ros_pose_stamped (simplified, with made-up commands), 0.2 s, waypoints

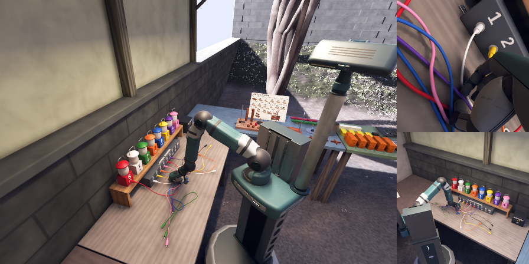R 303 -451 757, -15 -15 -98, 69 -73 0, 1, tips 17 35 107, 18 58 107, 6 43 74. Base. Camera 709 447 1752, -47 -72 -51, -84 54 2
pose: {position: {x: 0.3031, y: -0.4512, z: 0.7573}, orientation: {x: 0.924, y: 0.368, z: -0.097, w: 0.040}}
gripper: {position: 0.0010}
thumb: {thumb_x: 0.0171, thumb_y: 0.0349, thumb_z: 0.1067}
index: {index_x: 0.0184, index_y: 0.0584, index_z: 0.1073}
middle: {middle_x: 0.0061, middle_y: 0.0433, middle_z: 0.0743}
base: {forward: 0.0000, left: 0.0000, turn_left: 0.000}

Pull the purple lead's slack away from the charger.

pose: {position: {x: 0.3028, y: -0.4514, z: 0.7544}, orientation: {x: 0.924, y: 0.369, z: -0.098, w: 0.039}}
gripper: {position: 0.0000}
thumb: {thumb_x: 0.0170, thumb_y: 0.0386, thumb_z: 0.1062}
index: {index_x: 0.0184, index_y: 0.0539, index_z: 0.1078}
middle: {middle_x: 0.0060, middle_y: 0.0435, middle_z: 0.0745}
